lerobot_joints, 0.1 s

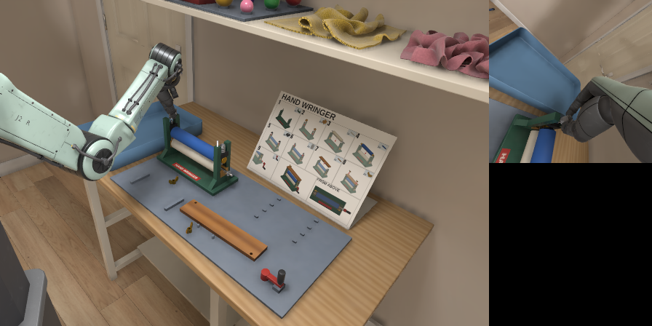R joints 45 32 87 22 -84 -56, 616 -423 191, 7 -28 -96, 98 18 2, 3, tips 19 41 148, 21 72 151, 8 54 76, -14 52 67. Torso joints 727. Base. Camera -455 -267 713, 77 -32 -56, -34 -94 6
{"j1.pos": 44.7, "j2.pos": 32.5, "j3.pos": 87.0, "j4.pos": 21.9, "j5.pos": -84.2, "j6.pos": -55.8, "grip.pos": 3, "thumb_x.pos": 19.4, "thumb_y.pos": 40.7, "thumb_z.pos": 148.4, "index_x.pos": 21.1, "index_y.pos": 71.7, "index_z.pos": 150.8, "middle_x.pos": 8.3, "middle_y.pos": 54.4, "middle_z.pos": 76.0, "ring_x.pos": -13.7, "ring_y.pos": 51.9, "ring_z.pos": 67.1, "t1.pos": 726.9, "forward.pos": 0.0, "left.pos": 0.0, "turn_left.pos": 0.0}

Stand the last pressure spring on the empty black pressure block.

{"j1.pos": 44.7, "j2.pos": 31.8, "j3.pos": 86.0, "j4.pos": 22.0, "j5.pos": -82.5, "j6.pos": -56.5, "grip.pos": 0, "thumb_x.pos": 19.6, "thumb_y.pos": 49.4, "thumb_z.pos": 146.9, "index_x.pos": 22.1, "index_y.pos": 63.1, "index_z.pos": 148.4, "middle_x.pos": 8.3, "middle_y.pos": 54.5, "middle_z.pos": 76.1, "ring_x.pos": -13.7, "ring_y.pos": 51.9, "ring_z.pos": 67.0, "t1.pos": 726.9, "forward.pos": 0.2, "left.pos": 0.0, "turn_left.pos": 0.0}
